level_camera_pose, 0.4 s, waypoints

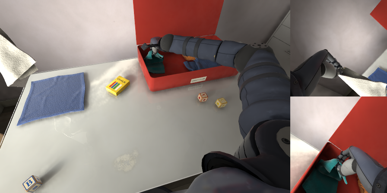R 48 456 715, -8 94 33, -22 -34 91, 2, tips 17 43 122, 22 60 125, 4 59 125, -13 54 122, -27 56 109. L -434 80 395, -20 88 43, -1 43 -90, 0, tips 13 -37 125, 17 -50 125, 4 -49 127, -13 -47 122, -28 -49 110. Base. Head -28 50. Camera 547, 0 77 64, 100 0 0
R512614429492594533478466591002t500500500i500500500m500500500r500500500l500500500 L391520349480588543499543410000t500500500i500500500m500500500r500500500l500500500 B500500500 E500500

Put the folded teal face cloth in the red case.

R513617424492594532478467592000t500515494i499488496m501494498 L392520349t505473489i502515494m501510495r500499500l500499500
